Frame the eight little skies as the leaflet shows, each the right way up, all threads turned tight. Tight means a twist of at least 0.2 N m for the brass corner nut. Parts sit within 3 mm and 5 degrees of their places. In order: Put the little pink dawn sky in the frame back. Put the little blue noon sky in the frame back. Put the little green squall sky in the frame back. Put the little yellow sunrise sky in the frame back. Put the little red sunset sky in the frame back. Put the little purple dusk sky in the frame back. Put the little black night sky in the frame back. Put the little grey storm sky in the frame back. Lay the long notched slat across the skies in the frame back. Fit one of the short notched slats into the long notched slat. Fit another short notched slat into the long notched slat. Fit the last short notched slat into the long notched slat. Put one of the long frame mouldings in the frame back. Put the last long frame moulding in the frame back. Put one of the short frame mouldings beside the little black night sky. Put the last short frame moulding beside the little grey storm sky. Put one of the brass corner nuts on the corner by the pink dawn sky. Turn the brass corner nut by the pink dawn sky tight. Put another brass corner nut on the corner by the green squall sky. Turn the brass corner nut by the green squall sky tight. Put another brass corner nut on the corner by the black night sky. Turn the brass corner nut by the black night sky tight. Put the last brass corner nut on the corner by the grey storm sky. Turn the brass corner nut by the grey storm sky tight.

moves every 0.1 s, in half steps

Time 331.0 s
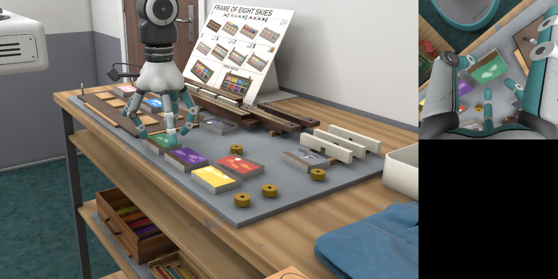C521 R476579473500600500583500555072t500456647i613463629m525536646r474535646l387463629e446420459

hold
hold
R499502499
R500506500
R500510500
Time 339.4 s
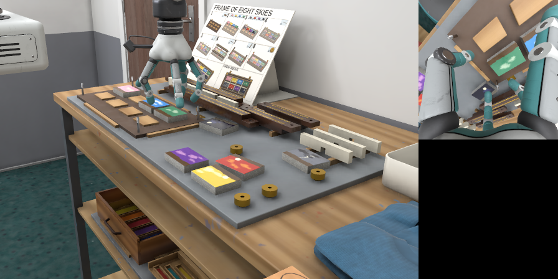C521 R479570504498600500585502553094t500445647i611464631m532544646r468544646l389464631e439420471

R520498369495498506500t500489500i502499498m507510500r493510500
R518500368496494504500t500488500m507510500r493510500
R520500369496492504500t500489500m507510500r493510500
R521498367495490506500t500489500i501500499m507510500r493510500
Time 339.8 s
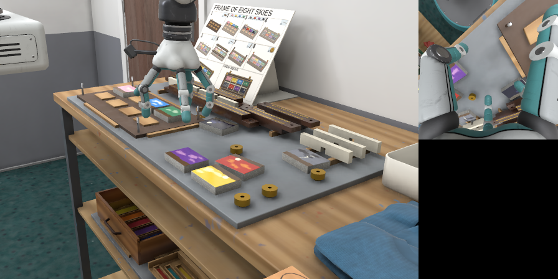C521 R483570476494600497583507556122t500430647i613463629m540556647r460556646l388463630e443418458

R520498366493490505500t500488500m507510500r493510500
R520500366493492505500t500491500m507509500r493510500
R520502369493496505500t500489500m507509500r493509500
R520502369493500505500t500493500i502499498
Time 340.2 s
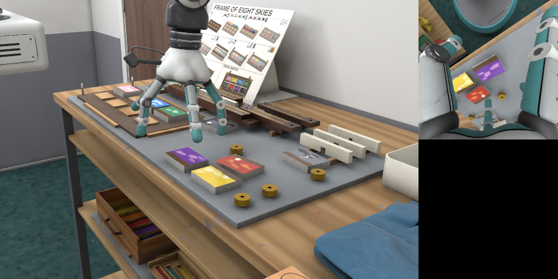C521 R487570448490599494579512560151t500417647i611464631m549568647r451568647l388463630e447418445

R520506372493504505500t500495500
R518520386496508504500
R513532409496510504500i501500499
R510530442l498500498
